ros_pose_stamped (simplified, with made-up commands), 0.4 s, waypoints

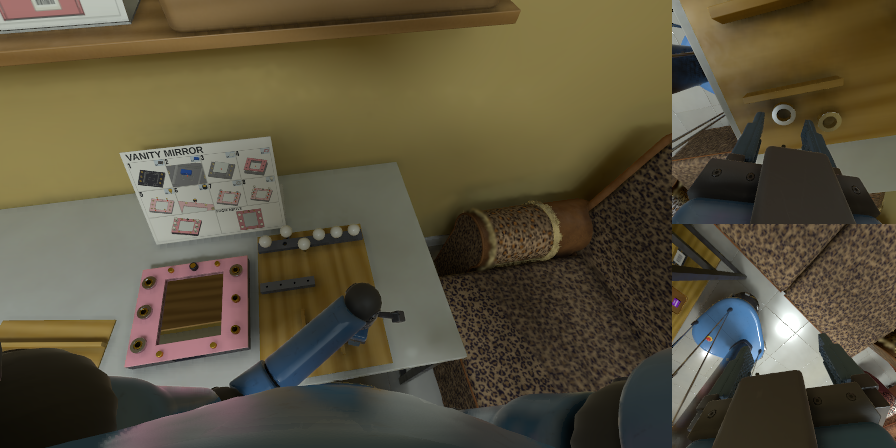R 31 -511 117, 0 0 -100, -40 -92 0, 94. L 309 -41 51, 0 0 -100, 98 -18 0, 54. Base. Camera 100 3 884, 54 3 -84, 5 -100 0
right_pose: {position: {x: 0.0315, y: -0.5113, z: 0.1165}, orientation: {x: -0.979, y: 0.204, z: 0.001, w: 0.001}}
right_gripper: {position: 0.0940}
left_pose: {position: {x: 0.3092, y: -0.0409, z: 0.0510}, orientation: {x: -0.768, y: -0.640, z: -0.001, w: 0.002}}
left_gripper: {position: 0.0540}
base: {forward: 0.0000, left: 0.0000, turn_left: 0.000}

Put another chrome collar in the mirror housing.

right_pose: {position: {x: 0.0314, y: -0.5111, z: 0.1166}, orientation: {x: -0.979, y: 0.204, z: 0.001, w: 0.001}}
left_pose: {position: {x: 0.3093, y: -0.0388, z: 0.0199}, orientation: {x: -0.768, y: -0.640, z: -0.001, w: 0.001}}
base: {forward: 0.0001, left: 0.0001, turn_left: 0.000}
